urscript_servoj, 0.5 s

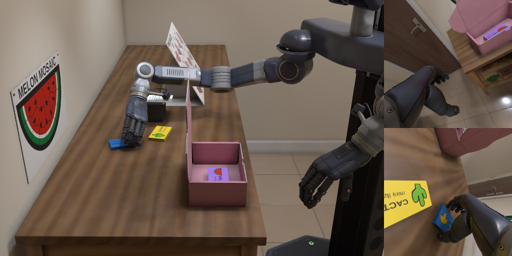R joints 59 72 -63 53 101 -78 -106, 603 -406 800, 47 -4 -88, 14 99 3, 69, tips 15 6 125, 21 90 126, 4 90 125, -12 91 122, -26 89 109. L joints 83 71 -54 121 83 -92 9, 394 298 917, 3 -1 -100, -94 34 -3, 76, tips 15 -2 124, 21 -92 126, 4 -93 126, -12 -93 122, -28 -94 107. Torso joints 415. Base. Camera 1022 888 1464, -41 -81 -42, -89 45 -1
servoj([1.0296, 1.2526, -1.1045, 0.9173, 1.7628, -1.3558, -1.8451]) # right
rq_move(72) # right
set_thumb([0.015, 0.006, 0.125]) # right
set_index([0.021, 0.090, 0.126]) # right
set_middle([0.004, 0.090, 0.125]) # right
set_ring([-0.012, 0.091, 0.122]) # right
set_little([-0.026, 0.089, 0.109]) # right
servoj([1.4469, 1.2419, -0.9376, 2.1035, 1.4518, -1.6029, 0.1541]) # left
rq_move(54) # left
set_thumb([0.015, -0.002, 0.124]) # left
set_index([0.021, -0.092, 0.126]) # left
set_middle([0.004, -0.093, 0.126]) # left
set_ring([-0.012, -0.093, 0.122]) # left
set_little([-0.028, -0.094, 0.107]) # left
set_torso([0.415])
set_base([0.000, 0.000, 0.0000])

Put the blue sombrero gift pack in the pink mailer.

servoj([1.0349, 1.2548, -1.1302, 0.9147, 1.7825, -1.3403, -1.8550]) # right
rq_move(69) # right
set_thumb([0.015, 0.007, 0.125]) # right
set_index([0.021, 0.089, 0.126]) # right
set_ring([-0.012, 0.088, 0.122]) # right
set_little([-0.028, 0.090, 0.109]) # right
servoj([1.4480, 1.2394, -0.9398, 2.1044, 1.4496, -1.6018, 0.1530]) # left
rq_move(53) # left
set_index([0.021, -0.092, 0.125]) # left
set_little([-0.028, -0.095, 0.108]) # left
set_base([0.000, 0.000, 0.0001])
